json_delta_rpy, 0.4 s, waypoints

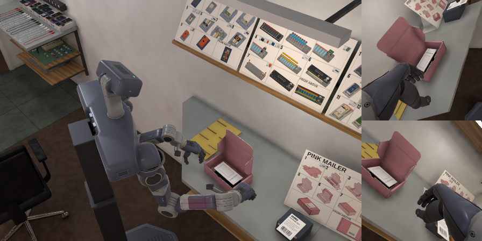R 458 -302 174, 25 11 -96, 87 41 28, 11, tips 15 34 124, 21 59 126, 4 59 126, -12 60 121, -28 62 110. L 366 21 126, 0 0 -100, -96 27 0, 52, tips 15 -13 124, 21 -80 125, 4 -80 125, -13 -81 121, -27 -83 109. Base. Camera -116 -1101 1545, 26 69 -68, 92 -39 -5

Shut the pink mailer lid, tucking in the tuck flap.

{"right": {"position": {"x": 0.3, "y": -2.1, "z": -0.7}, "thumb": {"thumb_x": 0.1, "thumb_y": -0.2, "thumb_z": 0.0}, "index": {"index_x": -0.1, "index_y": 0.2, "index_z": -0.1}, "middle": {"middle_x": 0.0, "middle_y": 0.0, "middle_z": -0.8}, "ring": {"ring_x": 0.0, "ring_y": 0.6, "ring_z": 0.0}, "little": {"little_x": 0.1, "little_y": 0.5, "little_z": 0.0}}, "left": {"position": {"x": 0.3, "y": -2.0, "z": -0.1}, "rotation": {"roll": 0.1, "pitch": 0.0, "yaw": 0.0}, "grip": 0.55, "thumb": {"thumb_x": 0.1, "thumb_y": 0.3, "thumb_z": 0.0}, "index": {"index_x": 0.0, "index_y": -0.2, "index_z": 0.0}, "middle": {"middle_x": 0.2, "middle_y": -0.4, "middle_z": 0.0}, "ring": {"ring_x": 0.0, "ring_y": 0.2, "ring_z": 0.0}}, "base": {"forward": -10.7, "left": -102.1, "turn_left": 9.9}}
